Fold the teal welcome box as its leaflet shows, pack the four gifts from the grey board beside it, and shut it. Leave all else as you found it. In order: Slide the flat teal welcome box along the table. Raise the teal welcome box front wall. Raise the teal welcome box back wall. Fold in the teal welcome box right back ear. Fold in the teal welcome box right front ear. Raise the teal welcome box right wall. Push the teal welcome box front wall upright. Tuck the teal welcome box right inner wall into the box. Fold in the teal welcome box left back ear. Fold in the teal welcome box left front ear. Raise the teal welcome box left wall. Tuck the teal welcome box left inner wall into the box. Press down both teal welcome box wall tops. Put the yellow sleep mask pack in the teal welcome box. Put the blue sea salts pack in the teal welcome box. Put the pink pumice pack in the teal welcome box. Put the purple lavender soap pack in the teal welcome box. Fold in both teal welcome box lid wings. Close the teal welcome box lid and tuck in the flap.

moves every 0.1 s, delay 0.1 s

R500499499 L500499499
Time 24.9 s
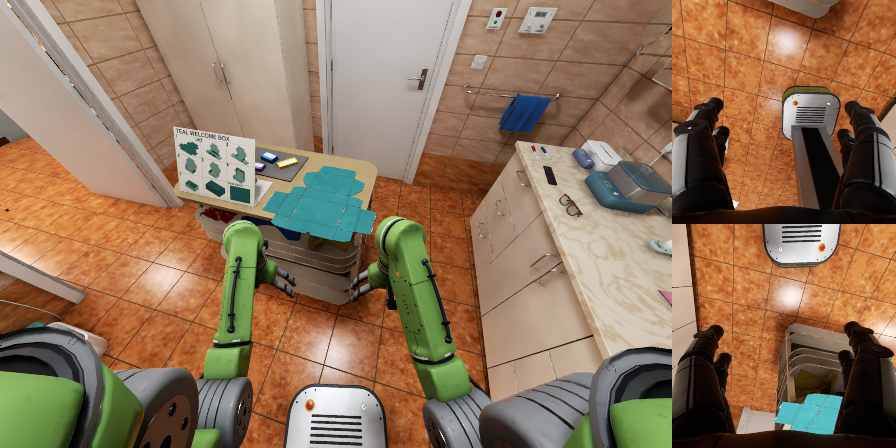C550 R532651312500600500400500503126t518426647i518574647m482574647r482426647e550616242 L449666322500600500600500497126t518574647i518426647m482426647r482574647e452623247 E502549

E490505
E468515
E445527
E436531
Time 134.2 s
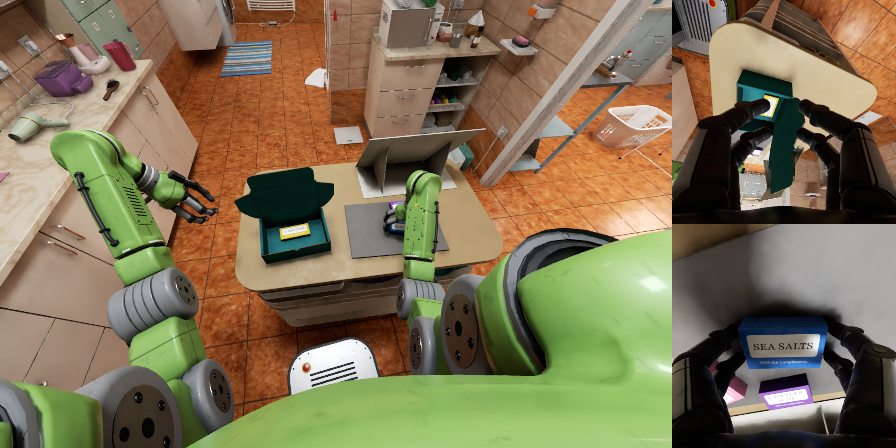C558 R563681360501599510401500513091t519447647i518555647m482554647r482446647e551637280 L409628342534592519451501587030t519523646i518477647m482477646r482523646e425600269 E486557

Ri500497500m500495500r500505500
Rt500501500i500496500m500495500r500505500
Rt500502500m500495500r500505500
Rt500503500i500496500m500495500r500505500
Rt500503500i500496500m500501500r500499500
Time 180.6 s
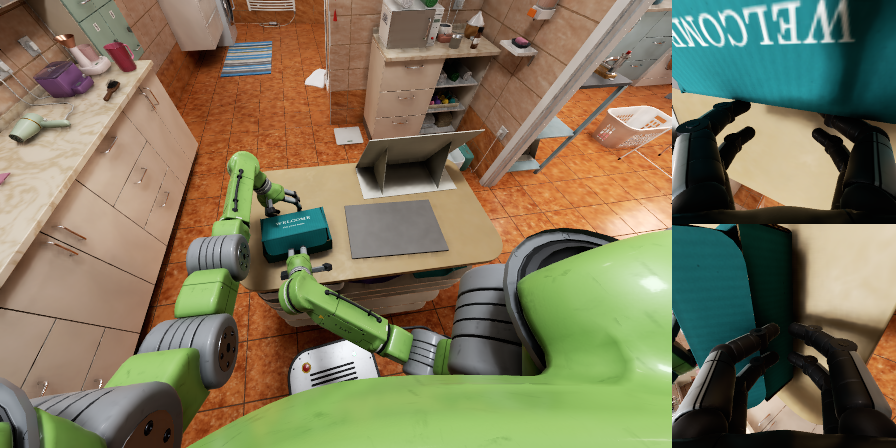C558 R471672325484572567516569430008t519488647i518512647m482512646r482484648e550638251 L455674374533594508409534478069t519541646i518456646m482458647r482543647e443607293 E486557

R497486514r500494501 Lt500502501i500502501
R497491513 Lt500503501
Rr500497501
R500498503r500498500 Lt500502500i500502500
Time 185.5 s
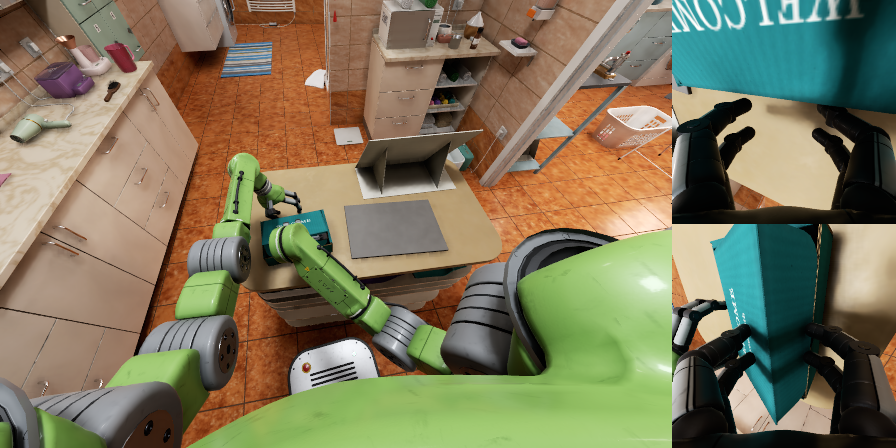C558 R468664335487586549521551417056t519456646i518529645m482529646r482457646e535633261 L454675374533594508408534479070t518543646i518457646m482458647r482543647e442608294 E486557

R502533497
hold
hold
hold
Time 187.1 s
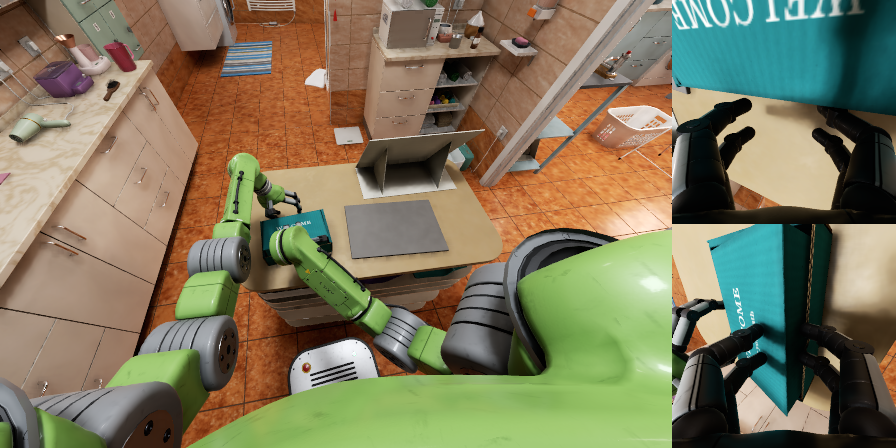C558 R468664334488589544522545414034t519473645i518523645m482523645r482473646e533631263 L455675374533594508409534479070t518543646i518457646m482458647r482543647e443608292 E486557

R500494499479500494500t500502500m500498500r500504499
R500499497484500496500t500500501i500500501m500501501r500502500
R501506496491500498500t500495501i500506501m500507501r500496501
R502511495t500493501i500510501m500511501r500494501
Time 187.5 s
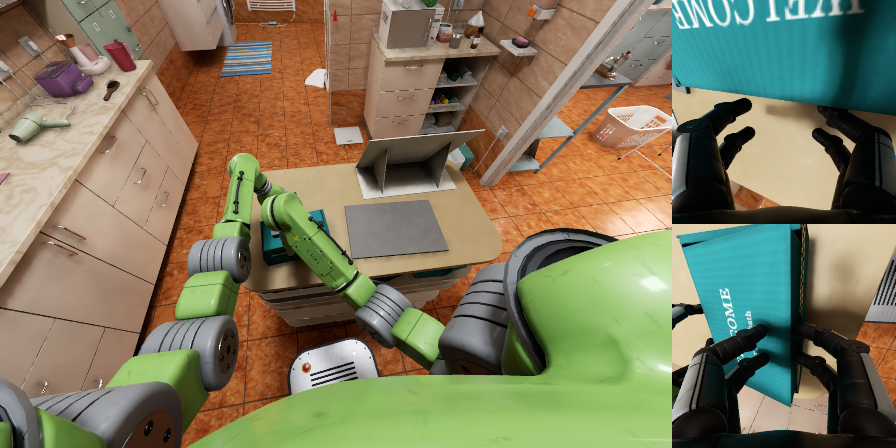C558 R469663333495598520524520405030t519475646i518521646m482521645r482474646e526625270 L455675373533594508409534478070t518543646i518457646m482458647r482543647e443608292 E486557

R502513495499500499500t500493501i500511501m500511501r500491501
R501509497r500491501
Rr500492501
hold
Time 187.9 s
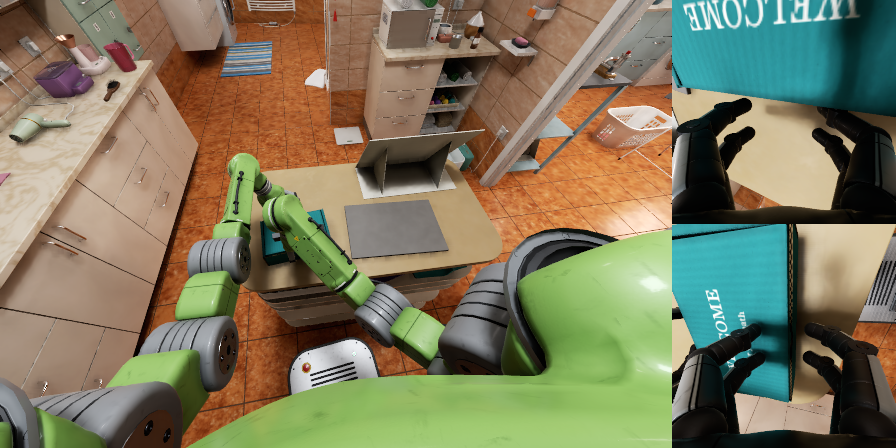C558 R469667332496598518524518405048t519468647i518532647m482532646r482467646e526626271 L455675374533594508409534479070t518543646i518457646m482458647r482543647e443608292 E486557

R500500500
hold
hold
Rr500500501
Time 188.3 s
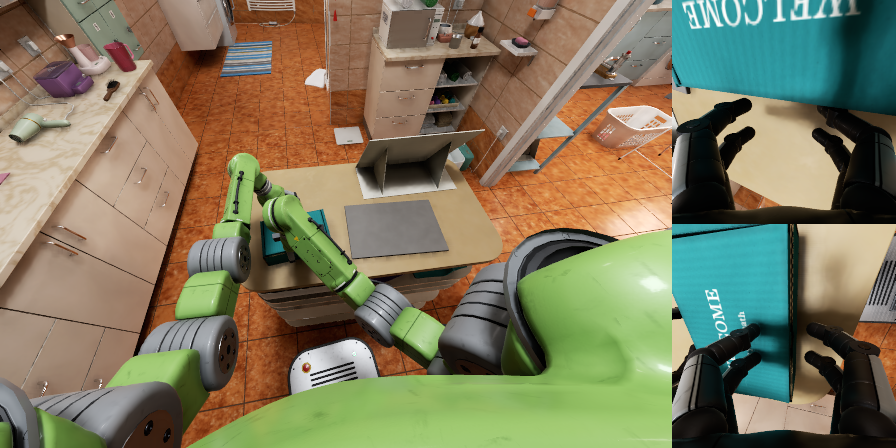C558 R469667332496598518524518405049t519468647i518533647m482532647r482464647e526626270 L455675373533594508409534479070t518543646i518457646m482458647r482543647e443608292 E486557

hold
R501501499r500501501
R500506500r500502500 L500500500
R500510501500500501500r500503500 L499500501
hold
Rr500502500
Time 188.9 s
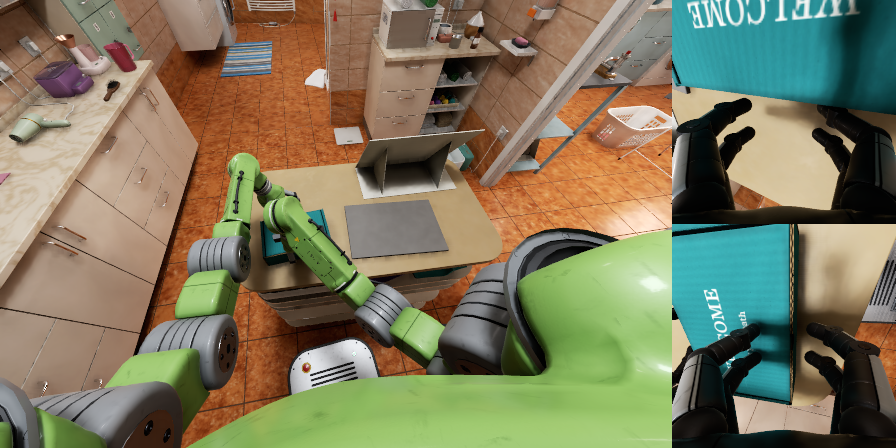C558 R469669332495598518524519405049t519467647i518533647m482532647r482465647e527627270 L454675374533594508409534479070t518543646i518457646m482458647r482543647e443607293 E486557

Rr500502500 L501500499
hold
R501496497503500500500r500502500 L499495499
R503484493512500502500 L495482502500499500500
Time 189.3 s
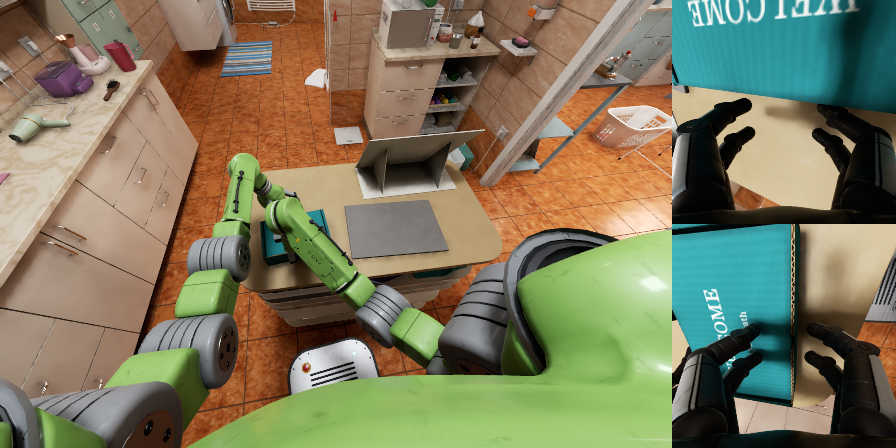C558 R469669332495598518524519405049t519467647i518533647m482532647r482466647e527628269 L454676374533594508409534479070t518543646i518457646m482458647r482543647e443607293 E486557

R507472490517501504500t500496500i500504500m500504500r500498500 L491469503
R517470494513504505500t500491500i500509500m500509500r500491500 L487460501501499500500
R527473501505507505500t500490500i500510500m500510500r500490500 L483458496500499500500
R537477509497510505500 L475461488
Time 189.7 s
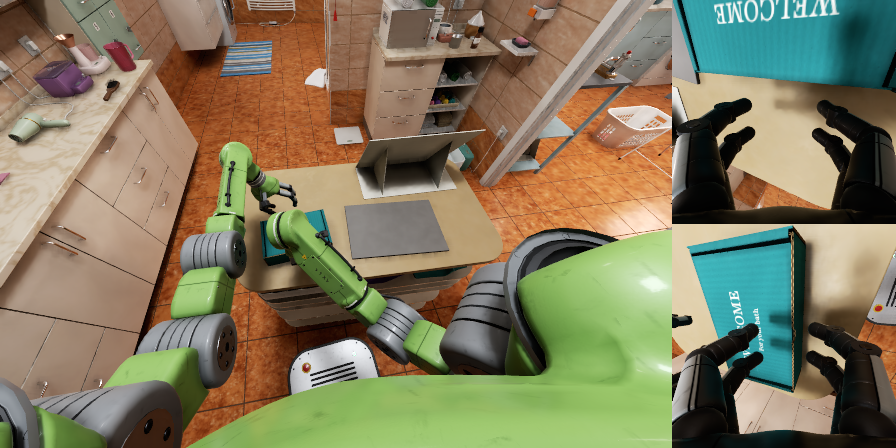C558 R473659330490593536519537409060t519462647i518538647m482538647r482463647e536629262 L450662375533594509409534478070t518543646i518457646m482458647r482543647e440602293 E486557

R544479515492511505500 L468467480499500501500
R547480517489512504500 L461478470
R548480516489512504500 L457485463499500501500
R548480515489513504500 L456488459499500501500
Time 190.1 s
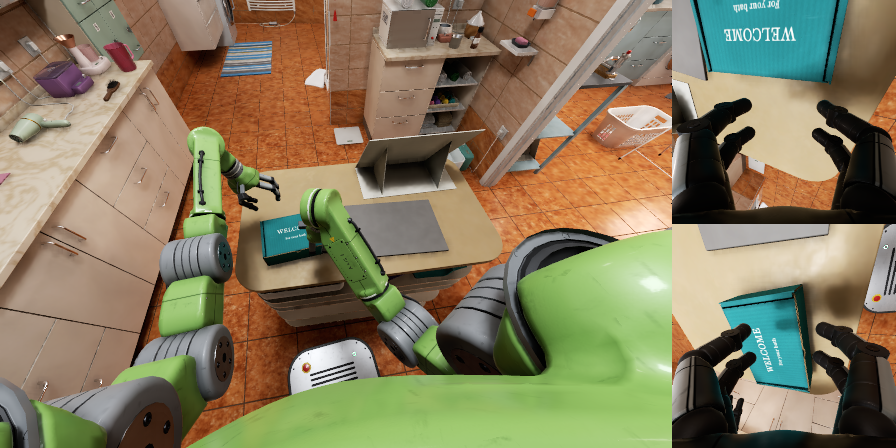C558 R491650336488596527501527404070t519457647i518543647m482543647r482457647e539625263 L435650365532594509409533477070t518543646i518457646m482458647r482543647e434600284 E486557

R543481513490511504500 L455487459
R525489508494507502500 L456488460498501501500
R509496503 L461490465498501501500
L477495479
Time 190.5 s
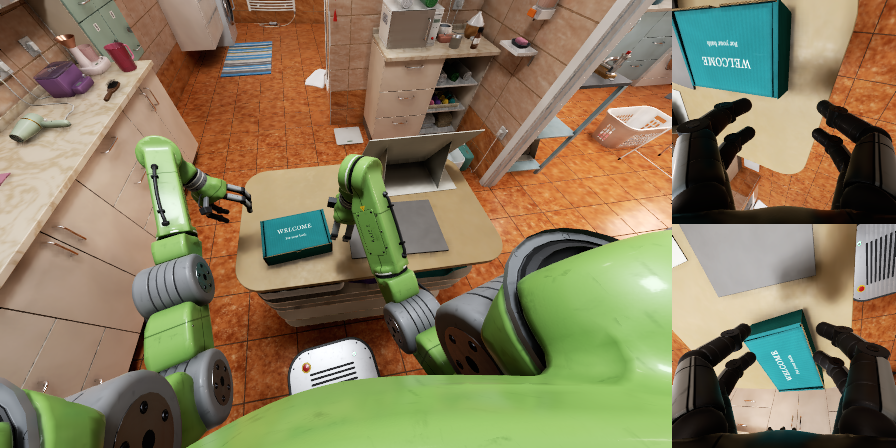C558 R505644341486597518488516402070t519457647i518543647m482543647r482457647e540620267 L417645350530595509408532477070t518543646i518457646m482458647r482543647e429599274 E486557

hold
L500500499
hold
hold
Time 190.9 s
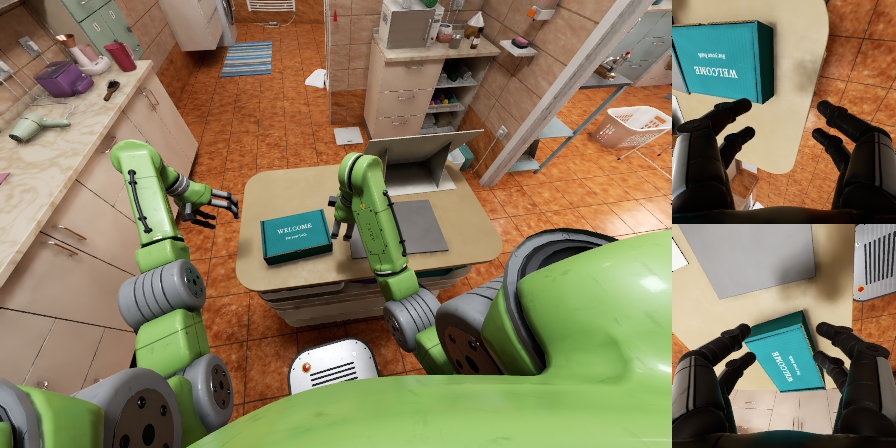C558 R505644341487597518488516402070t519457647i518543647m482543647r482457647e540620267 L413644346530595508408531477070t518543646i518457646m482458647r482543647e428599273 E486557

hold
R500499498
hold
hold
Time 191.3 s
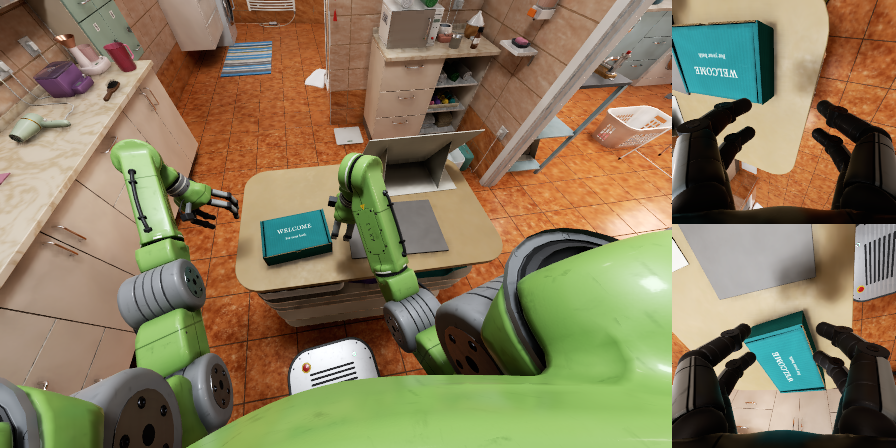C558 R505644341487597518488516402070t519457647i518543647m482543647r482457647e540620267 L413644346530595508408531477070t518543646i518457646m482458647r482543647e428599273 E486557

hold
hold
hold
hold
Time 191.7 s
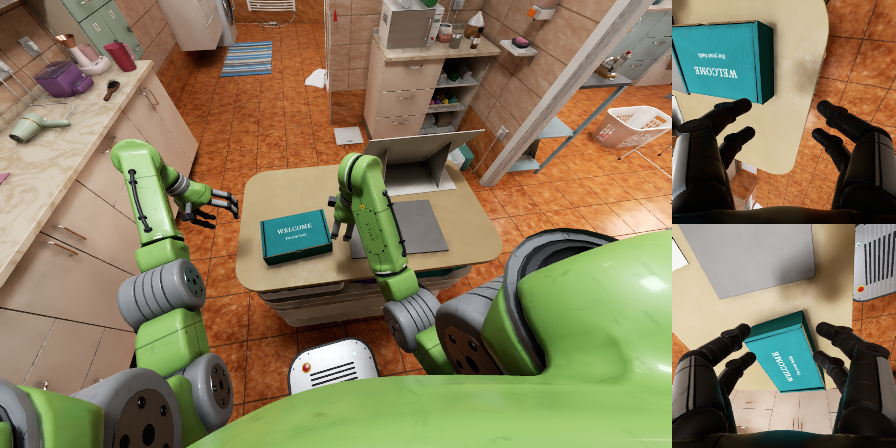C558 R505644341487597518488516402070t519457647i518543647m482543647r482457647e540620267 L413644346530595508408531477070t518543646i518457646m482458647r482543647e428599273 E486557

hold
hold
hold
hold
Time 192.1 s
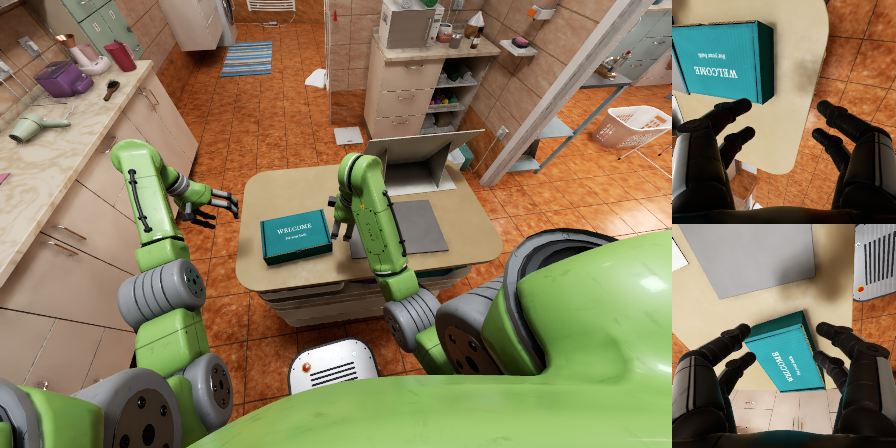C558 R505644341487597518488516402070t519457647i518543647m482543647r482457647e540620267 L413644346530595508408531477070t518543646i518457646m482458647r482543647e428599273 E486557

done
